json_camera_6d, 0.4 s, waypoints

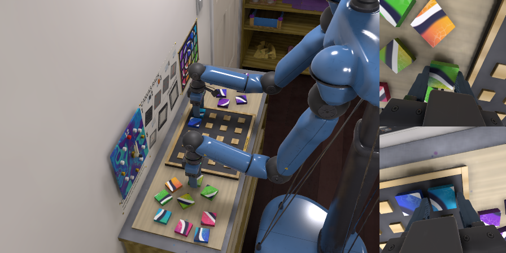R 42 -79 1840, 6 70 71, 29 -69 66, 56. L 23 209 1568, 6 70 71, 27 -69 67, 50. Base. Camera 1299, -6 -70 -71
{"right": {"position": [0.042, -0.079, 1.840], "rotation": [-0.954, -0.172, 0.244, 0.293, -0.691, 0.661], "gripper": 0.056}, "left": {"position": [0.023, 0.209, 1.568], "rotation": [-0.962, -0.149, 0.229, 0.266, -0.694, 0.669], "gripper": 0.050}, "base": [0.000, 0.000, 0.000]}

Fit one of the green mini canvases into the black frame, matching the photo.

{"right": {"position": [0.063, -0.135, 1.881], "rotation": [-0.981, -0.095, 0.169, 0.186, -0.706, 0.683], "gripper": 0.059}, "left": {"position": [0.056, 0.140, 1.609], "rotation": [-0.767, -0.422, 0.483, 0.639, -0.570, 0.516], "gripper": 0.045}, "base": [0.000, 0.000, 0.000]}
